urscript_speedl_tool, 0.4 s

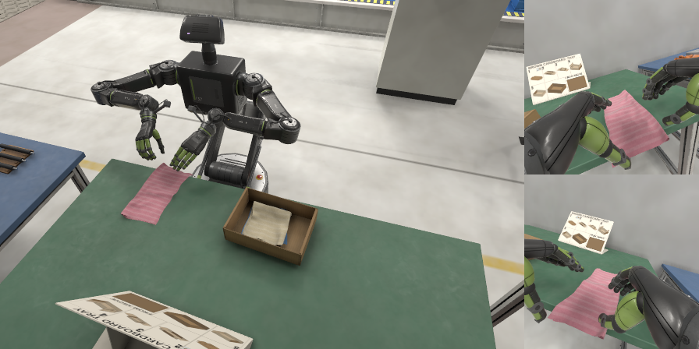R -447 925 987, 34 82 -46, -30 -37 -88, 50, tips 15 14 124, 21 79 125, 4 80 125, -12 79 121, -27 82 109. L -346 930 956, -54 82 -16, 29 37 88, 96, tips 15 12 123, 21 -104 125, 3 -106 126, -13 -107 122, -27 -103 103. Base. Camera 1014, -1 73 68, 100 2 0

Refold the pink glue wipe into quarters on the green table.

speedl(in_tool([-0.007, -0.020, 0.027, -0.26, 0.00, -0.14]), a=5) # right
rq_move(121) # right
set_thumb([0.000, 0.000, 0.000]) # right
set_index([0.000, 0.000, 0.000]) # right
set_middle([0.000, 0.000, 0.000]) # right
set_ring([0.000, 0.000, 0.000]) # right
set_little([0.000, 0.000, 0.000]) # right
speedl(in_tool([-0.005, 0.020, 0.024, 0.26, 0.00, 0.14]), a=5) # left
rq_move(62) # left
set_thumb([0.000, -0.041, 0.004]) # left
set_index([0.000, 0.045, 0.002]) # left
set_middle([0.000, 0.041, -0.002]) # left
set_ring([0.000, 0.042, 0.000]) # left
set_little([0.000, 0.042, 0.017]) # left
set_base([0.000, 0.000, 0.000])
